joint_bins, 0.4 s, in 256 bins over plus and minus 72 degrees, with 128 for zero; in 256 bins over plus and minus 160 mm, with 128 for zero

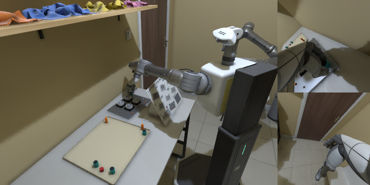R joints -14 84 52 128 90 -91 31, 427 -523 362, 0 0 -100, 100 0 0, 104, tips 9 -10 133, 25 112 135, 7 113 135, -11 113 131. L joints 85 32 -107 36 -91 91 -53, 742 314 40, 0 0 -100, 29 -96 0, 33, tips 15 -26 134, 26 -74 135, 7 -75 135, -11 -44 71. Torso joints 666. Base. Camera -539 856 819, 78 -38 -49, -46 -89 -5

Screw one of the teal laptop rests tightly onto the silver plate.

128 128 128 128 128 128 128 255 128 128 128 128 128 128 128 128 128 128 128 128 128 128 128 127 128 128 128 47 129 123 128 128 132 128 128 133 128 128 128 128 128 128 128 128
